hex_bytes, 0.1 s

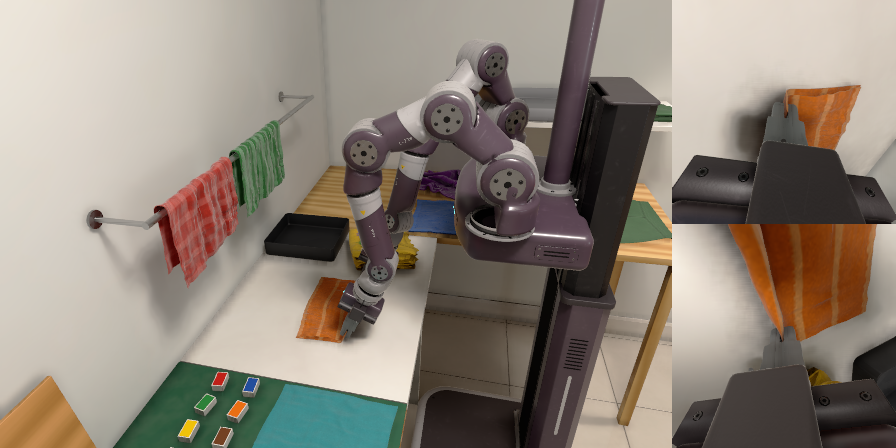R 46 780 1099, -39 92 11, -88 -40 26, 3. L -11 781 894, -38 92 11, -88 -40 26, 3. Base. Camera 1565, -2 48 88, 100 5 0

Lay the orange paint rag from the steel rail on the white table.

7FF7F6800800800800FFF7FF7F58037F57FD7FFFFF800800800
